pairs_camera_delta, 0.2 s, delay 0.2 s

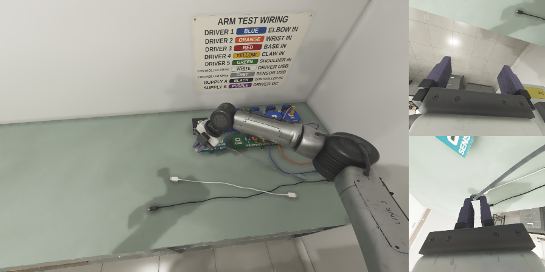R -19 40 627, -48 60 64, 69 71 -15, 16. L -386 148 206, 0 62 79, 98 -14 11, 94. Base. Head -10 52. Camera 1472, 0 -62 -79

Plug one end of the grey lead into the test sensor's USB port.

R: position x=+3 y=-60 z=+24 rotation rx=+19.9 ry=+1.8 rz=-22.7 grip=-16 | L: position x=+0 y=+0 z=+0 | base forward=+0 left=+0 turn_left=+0.0 | head pan=+0.1 tilt=+0.0
